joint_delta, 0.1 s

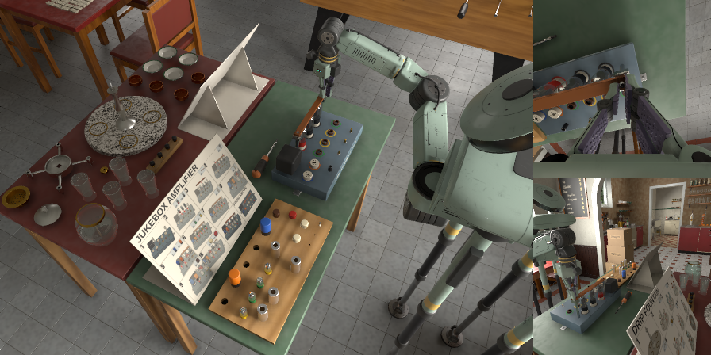R joints 78 104 -75 78 101 -107 -161, 677 -345 162, 0 0 -100, -27 -96 0, 7. Torso joints 619. Base. Camera 303 780 1189, 29 -53 -79, -89 -46 -2

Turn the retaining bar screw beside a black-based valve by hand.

R501514485502517514786493 B500500500
